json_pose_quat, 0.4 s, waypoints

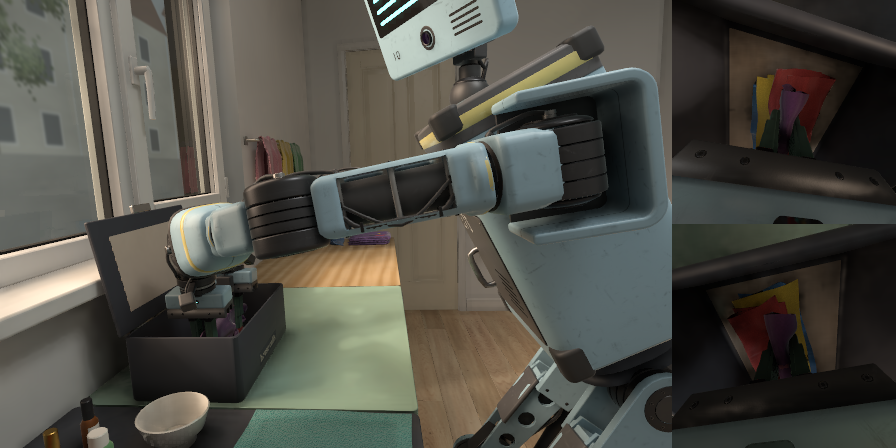R 623 -62 55, 0 8 -100, -100 -4 0, 15. L 623 73 58, 1 -9 -100, 100 3 0, 13. Base. Camera 266 774 389, 13 -98 -14, -99 -12 -5
{"right": {"position": [0.623, -0.062, 0.055], "rotation": [0.026, -0.721, 0.692, 0.027], "gripper": 0.015}, "left": {"position": [0.623, 0.073, 0.058], "rotation": [0.034, 0.697, 0.716, -0.030], "gripper": 0.013}, "base": [0.000, 0.000, 0.000]}

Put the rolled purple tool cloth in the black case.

{"right": {"position": [0.621, -0.062, 0.049], "rotation": [0.033, -0.722, 0.690, 0.029], "gripper": 0.012}, "left": {"position": [0.623, 0.073, 0.051], "rotation": [0.028, 0.696, 0.717, -0.031], "gripper": 0.011}}
